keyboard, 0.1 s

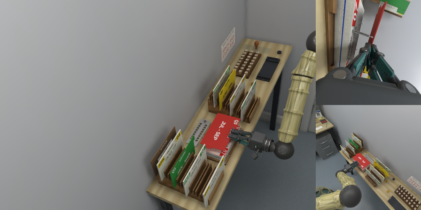R 154 1223 985, -86 3 51, -3 -100 1, 2. Base. Camera 1317, -12 70 71, 99 17 0

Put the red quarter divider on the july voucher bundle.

> d1 f6 k1 x2
